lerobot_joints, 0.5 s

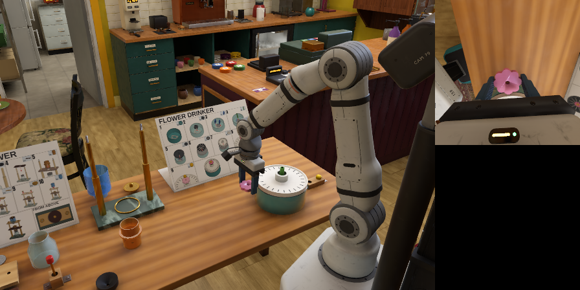R joints 1 9 129 1 42 -78, 435 4 123, 0 1 -100, 97 -25 0, 57. Torso joints 394. Base. Camera -173 786 818, 61 -63 -48, -73 -69 -1
{"j1.pos": 1.3, "j2.pos": 8.8, "j3.pos": 129.2, "j4.pos": 1.4, "j5.pos": 41.8, "j6.pos": -78.0, "grip.pos": 52, "t1.pos": 394.2, "forward.pos": 0.0, "left.pos": 0.0, "turn_left.pos": 0.0}

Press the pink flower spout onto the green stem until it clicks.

{"j1.pos": 17.1, "j2.pos": 3.2, "j3.pos": 125.2, "j4.pos": 0.4, "j5.pos": 51.9, "j6.pos": -89.8, "grip.pos": 43, "t1.pos": 394.2, "forward.pos": -0.2, "left.pos": 0.0, "turn_left.pos": 0.0}
